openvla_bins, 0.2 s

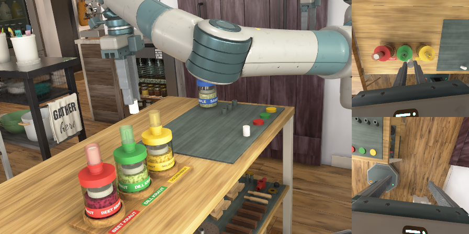R 586 -363 1591, 10 94 34, 53 -34 78, 128. L -114 -50 934, 11 93 35, 40 -36 84, 22. Base. Camera 532, -10 -94 -34

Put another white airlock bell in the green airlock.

128 128 128 128 128 128 255 121 143 126 128 128 128 27 128 128 128
